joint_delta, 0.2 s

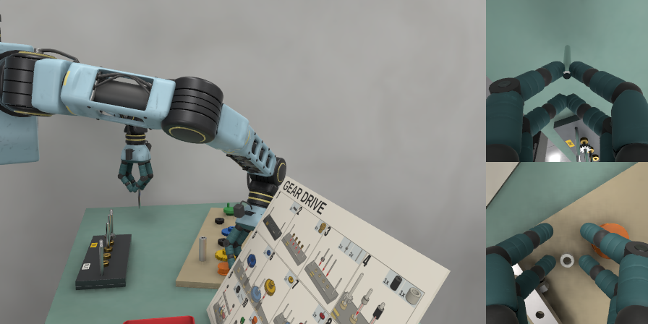R joints 83 53 -112 73 -83 84 96, 438 -397 40, -37 -8 -93, -21 98 0, 25, tips 19 -20 131, 19 20 131, -19 20 131, -19 -20 131. L joints 95 32 -110 101 -89 72 10, 454 100 119, 0 0 -100, 53 -85 0, 2, tips 19 9 130, 19 -9 130, -19 -6 129, -19 5 129. Torso joints 732. Base. Camera -170 -998 424, 69 70 -17, 72 -70 3

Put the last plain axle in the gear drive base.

R495499499499498493501499i500500500m500500500r500500500 L500500500501500500500498t500491496i500515493m500510495r500490495 B500500500
